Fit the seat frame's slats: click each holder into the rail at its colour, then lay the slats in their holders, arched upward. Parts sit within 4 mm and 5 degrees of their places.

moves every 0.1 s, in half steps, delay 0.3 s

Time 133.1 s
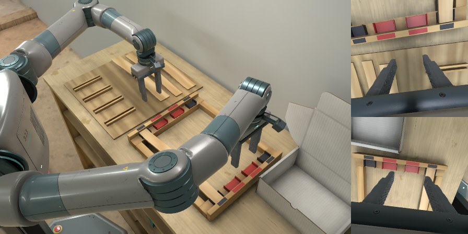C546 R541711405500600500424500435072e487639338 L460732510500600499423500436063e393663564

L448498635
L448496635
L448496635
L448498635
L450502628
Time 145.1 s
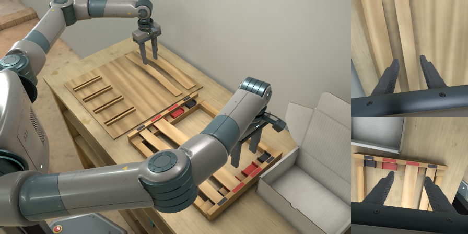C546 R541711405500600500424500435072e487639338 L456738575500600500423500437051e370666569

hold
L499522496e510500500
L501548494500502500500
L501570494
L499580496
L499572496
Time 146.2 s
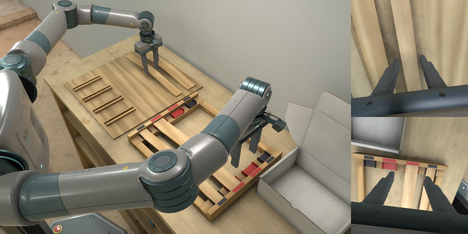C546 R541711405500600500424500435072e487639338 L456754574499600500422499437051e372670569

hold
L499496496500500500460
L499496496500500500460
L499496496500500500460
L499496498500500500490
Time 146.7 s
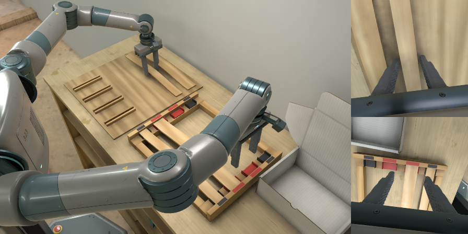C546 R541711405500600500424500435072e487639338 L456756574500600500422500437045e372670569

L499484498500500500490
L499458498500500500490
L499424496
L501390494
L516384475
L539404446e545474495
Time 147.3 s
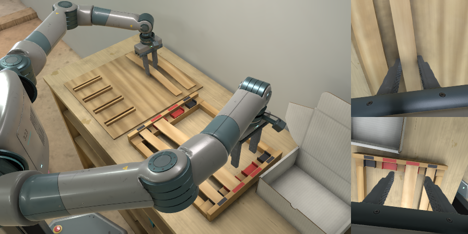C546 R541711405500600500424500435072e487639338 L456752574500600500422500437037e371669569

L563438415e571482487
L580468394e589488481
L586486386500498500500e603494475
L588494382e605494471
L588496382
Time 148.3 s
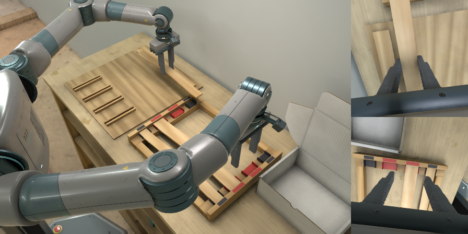C546 R541711405500600500424500435072e487639338 L481734543500600500423500436037e400664561

L588496382
L589496380
L589496380e606500414
L588498382e605500407
L588496382499500498500e600496401
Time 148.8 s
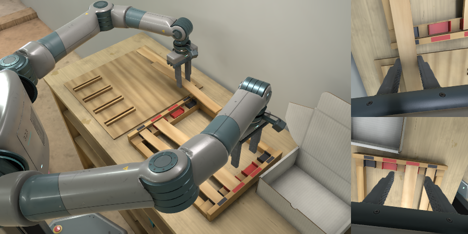C546 R541711405500600500424500435072e487639338 L499734519500600500423500436037e422664548

L588496382
L588496382
L588496382502498499500
L585500388
L580506394
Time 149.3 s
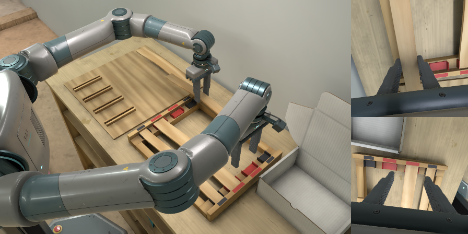C546 R541711405500600500424500435072e487639338 L518734495500600500424500436037e442663529

L563516415
L540526444
L519528472
L505518491499500498500
hold
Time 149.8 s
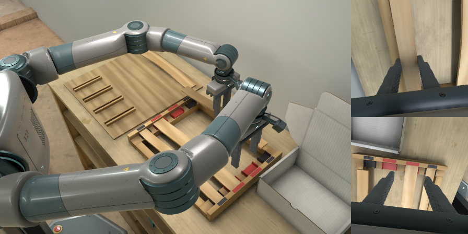C546 R541711405500600500424500435072e487639338 L534735474499600500424500435037e455665506

L497500500
L497498500
hold
hold
hold
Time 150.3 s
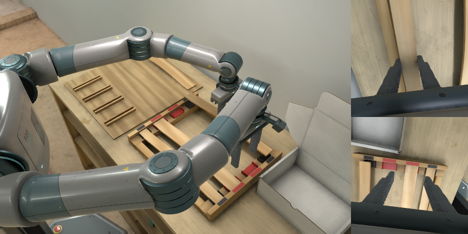C546 R541711405500600500424500435072e487639338 L536739472500600500424500435037e456667504

L496496501
L494496502
hold
hold
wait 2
L497514500
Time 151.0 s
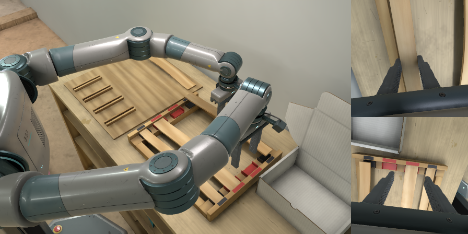C546 R541711405500600500424500435072e487639338 L535739472500600500424500435037e456667505

L498528501
L498538501
L498534501
L497530500
L496524498
L496522498
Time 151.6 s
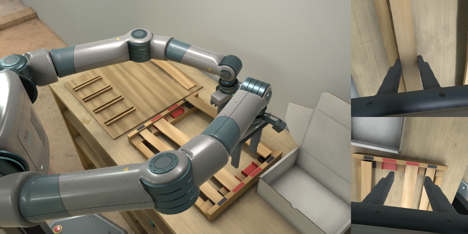C546 R541711405500600500424500435072e487639338 L536744473500600500424500435037e456670504

L497520500
L497514500
hold
hold
hold
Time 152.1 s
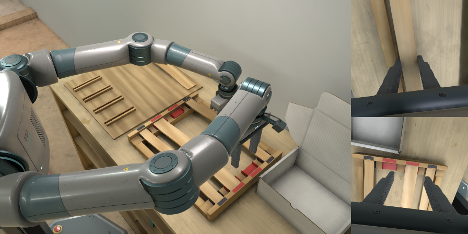C546 R541711405500600500424500435072e487639338 L536749473500600500424500435037e456672504

L496500501500498500514
hold
hold
L497498500
hold
hold
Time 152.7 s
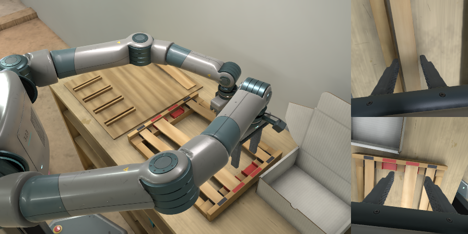C546 R541711405500600500424500435072e487639338 L536749473500600500425500434051e456673504

L497492500
L497472500
L497446502
L488416517
L476402534
L458416566
L442448594500502500514
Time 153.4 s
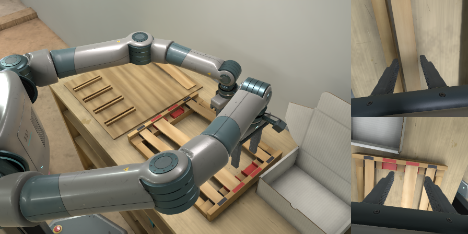C546 R541711405500600500424500435072e487639338 L536745473500600500425500434051e456669505

L431476616
L427490624
L425496625
L424496623
L426498622
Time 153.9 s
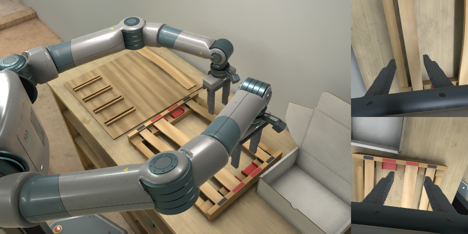C546 R541711405500600500424500435072e487639338 L526732489501600500424501435065e445663524

L426498622501502502500
L427498624
L427498624
L426498622
L426498622e422500556
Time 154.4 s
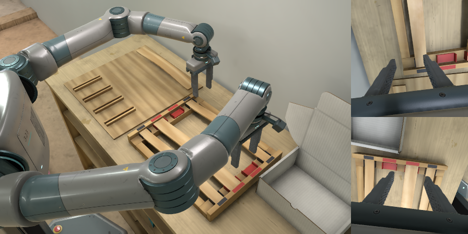C546 R541711405500600500424500435072e487639338 L512732514501600500424501435065e428664543

L426498622e423496551
L426498622
L426496622500502500500
L426496622
L426496622
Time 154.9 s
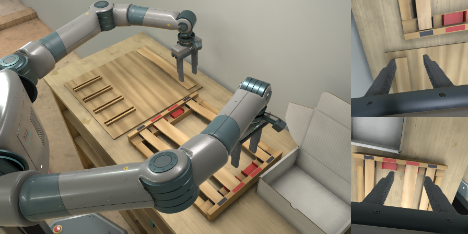C546 R541711405500600500424500435072e487639338 L497732540500600500423500436065e411663556

L426498622
L426498622
L427498621
L431506613
L440514598
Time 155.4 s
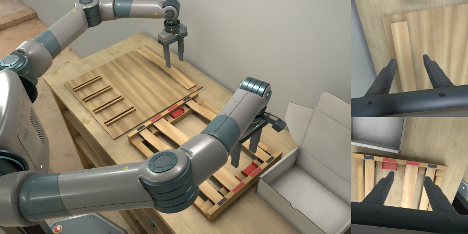C546 R541711405500600500424500435072e487639338 L483732565501600500423500436065e395664563

L458526569
L474532538501502502500
L488524514
L495512504
hold
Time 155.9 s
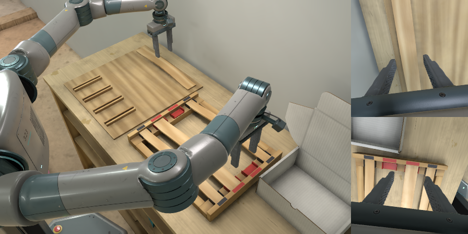C546 R541711405500600500424500435072e487639338 L471735586501600499423500436065e387666566

hold
hold
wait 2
L501496494
L499496493
hold
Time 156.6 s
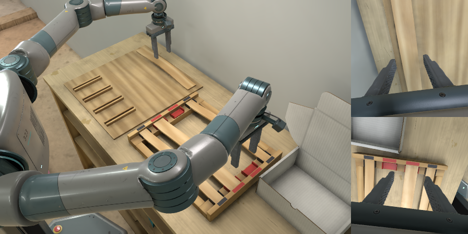C546 R541711405500600500424500435072e487639338 L470738587500600500422500437065e387666566

hold
hold
L500522497e512506496
L500548497e512510496
L500572497e515524493
L500580497e515530493
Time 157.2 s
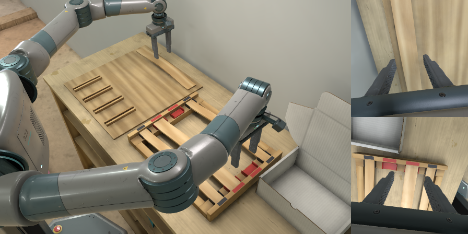C546 R541711405500600500424500435072e487639338 L471738586500600500422500437065e388667566

L499570498
L499558498
L499534498
hold
hold
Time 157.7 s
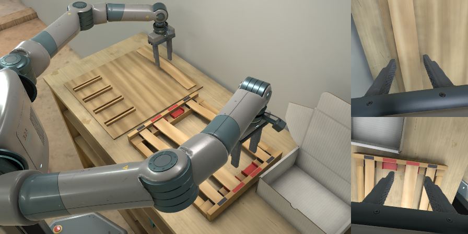C546 R541711405500600500424500435072e487639338 L471752586500600500422500437065e389671565

hold
L498498497502500499460
L498496497502500499460
L498496497500500500460
L499496498500500500490
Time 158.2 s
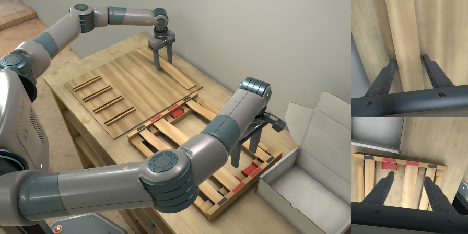C546 R541711405500600500424500435072e487639338 L471755586500600500422500437065e389672565

L499492498500500500490
L499472498500500500490
L498444497
L499408496
L500384487
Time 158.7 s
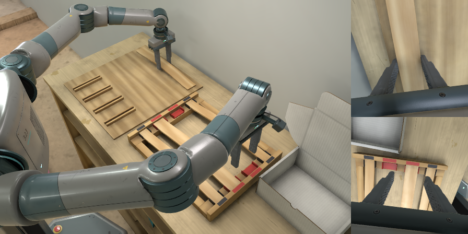C546 R541711405500600500424500435072e487639338 L471755586500600500422500437053e389672565

L513392459
L526416423500498500500
L540450392
Re502508509 L546474375e544488485
L549488368
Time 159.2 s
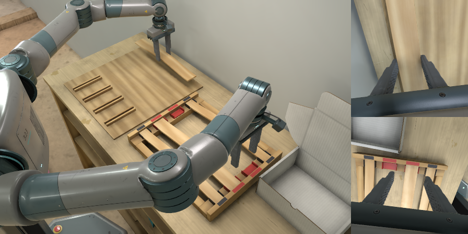C546 R541711405500600500424500435072e487639338 L472738584500600500422500437053e388666566

L551496364
L551496364
L551496364
L549496365
L549496365
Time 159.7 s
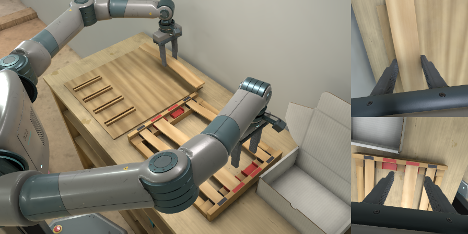C546 R541711405500600500424500435072e487639338 L482734559500600501423500436053e398664562

L549496365499498498500e581498457
L551496364e584498452
L551496364e586498448
Re502504509 L549498365e588500441
L549498365e589500435
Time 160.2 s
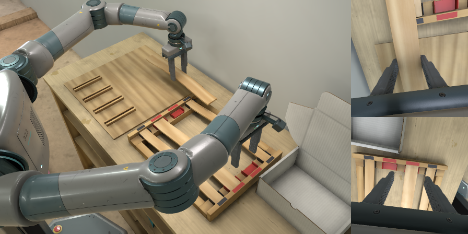C546 R541711405500600500424500435072e487639338 L492734532500600500423500436053e412664555

L549498365500500500500e591502428
L549496365e589500422
L549496365
L549498365
L551496364499498498500
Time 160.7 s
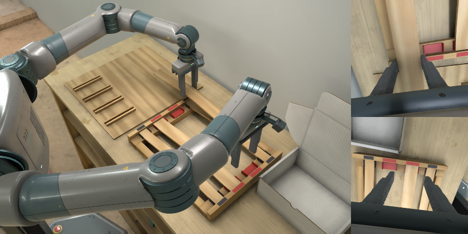C546 R541711405500600500424500435072e487638338 L503734505500600500424500435053e429663543

L550496366
L549498368
L546502375
L542510388
L528520419
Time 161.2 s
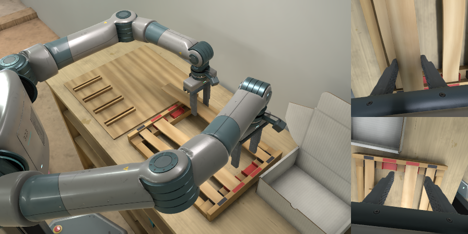C546 R541711405500600500424500435072e487639338 L513734477500600500424500435053e445664524

L514528453
L504522482
L499512496
hold
hold
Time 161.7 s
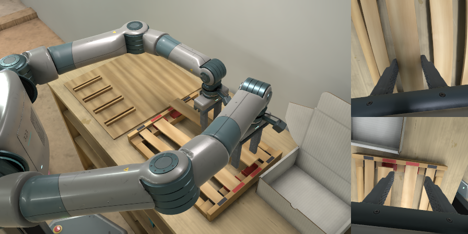C546 R541711404500600500424500435072e487639338 L520737459500600500424500435053e453666512

hold
hold
hold
hold
L497498502
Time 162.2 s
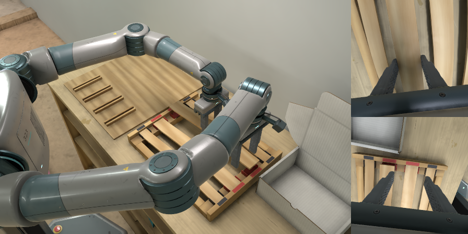C546 R541711405500600500424500435072e487639338 L520739459500600500424500435053e453667512

hold
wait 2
L498512501
L498528501501500502500
L497536500
L497534500
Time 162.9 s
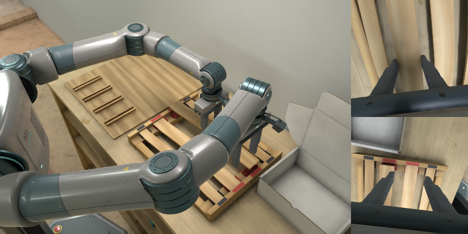C546 R541711405500600500424500435072e487639338 L520739459501600500424500435053e452667512

L497528500
L497524500
L497522500
L499520498
L499514498
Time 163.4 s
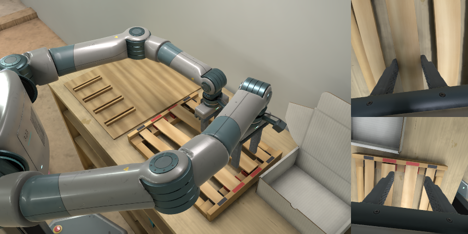C546 R541711405500600500424500435072e487639338 L520746460500600500424500435053e453671511

hold
hold
hold
L497498502500500500514
hold
hold
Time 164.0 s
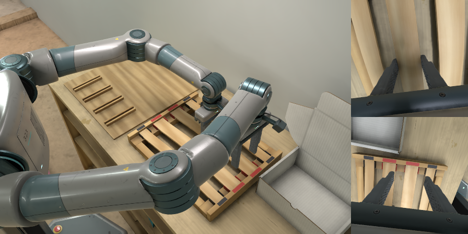C546 R541711405500600500424500435072e487639338 L521749459500600500424500435053e453673511

L497498500
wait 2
L499486498
L497466500
L494436505
L484408515
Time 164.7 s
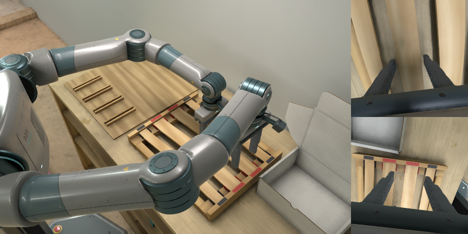C546 R541711405500600500424500435072e487639338 L520749460500600500424500435067e453672511

L473396527
L466396537
L466414537
L472436529
L479460519
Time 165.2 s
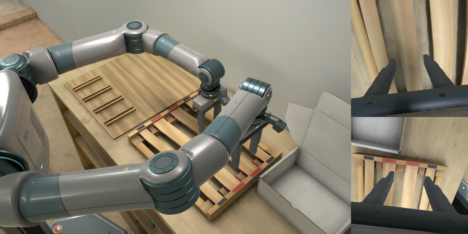C546 R541711405500600500424500435072e487639338 L518733463500600500424500435067e450664516

L487478510
hold
hold
hold
hold
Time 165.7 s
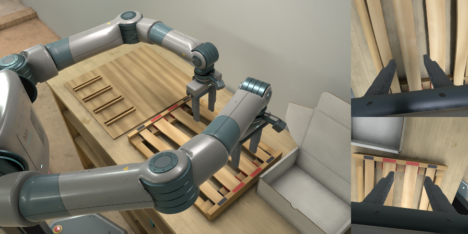C546 R541711405500600500424500435072e487639338 L514724467500600500424500435067e447659520

hold
hold
hold
hold
hold
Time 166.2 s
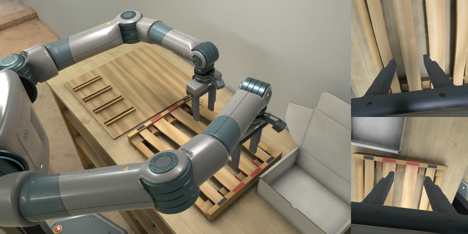C546 R541711405500600500424500435072e487639338 L514724467500600500424500435067e447659520

hold
hold
hold
hold
hold
